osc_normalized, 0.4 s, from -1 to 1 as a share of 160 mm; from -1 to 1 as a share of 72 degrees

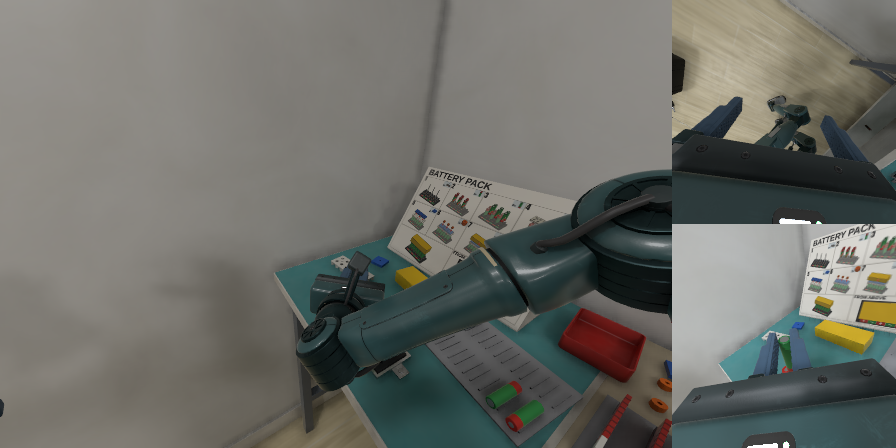R 526 81 159, 99 1 -12, 0 -100 -1, 17. L 141 469 140, 0 0 -100, 87 -50 0, 110. Base. Head 14 25. Camera 119 22 446, 88 22 -42, 24 -97 0

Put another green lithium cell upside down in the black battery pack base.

[-0.002, 0.000, -0.311, 0.000, 0.000, 0.000, 0.84, 0.000, 0.000, 0.000, 0.000, 0.000, 0.000, -1.00, 0.000, 0.000, 0.000, 0.000, 0.000]
